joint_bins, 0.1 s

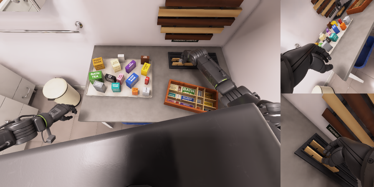R joints 21 38 -25 68 25 -39 28, 576 -401 68, 8 -2 -100, 97 -23 8, 12, tips 12 27 104, 20 52 106, 5 52 105, -8 34 55, -18 33 50. L joints 4 88 -58 125 2 -12 57, 323 284 140, 8 -6 -99, -78 61 -10, 12, tips 13 -26 105, 20 -52 105, 6 -51 105, -9 -34 56, -18 -33 50. Torso joints 881. Base. Head -12 66. Camera 111 -12 728, 40 -8 -91, -20 -98 0

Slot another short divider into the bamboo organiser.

128 127 127 125 128 131 127 40 128 128 128 128 128 128 128 128 128 128 128 128 128 128 128 128 128 128 128 128 128 128 38 128 128 128 128 128 128 128 128 128 128 128 128 128 128 128 128 128 128 128 128 128
